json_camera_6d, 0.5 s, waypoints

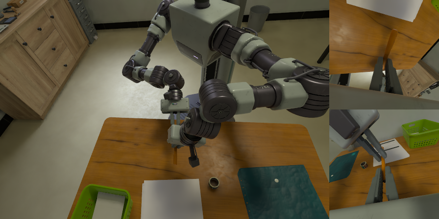R 42 93 669, 0 95 -30, -99 4 12, 9. L 38 133 645, -26 43 87, -96 -19 -19, 9. Camera 1450, -12 -60 -79
{"right": {"position": [0.042, 0.093, 0.669], "rotation": [-0.127, -0.302, -0.945, -0.992, 0.041, 0.120], "gripper": 0.009}, "left": {"position": [0.038, 0.133, 0.645], "rotation": [-0.078, 0.883, -0.462, -0.963, -0.186, -0.193], "gripper": 0.009}}

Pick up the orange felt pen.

{"right": {"position": [0.043, 0.093, 0.670], "rotation": [-0.127, -0.300, -0.946, -0.992, 0.042, 0.120], "gripper": 0.000}, "left": {"position": [0.038, 0.133, 0.645], "rotation": [-0.078, 0.884, -0.461, -0.963, -0.186, -0.193], "gripper": 0.030}}
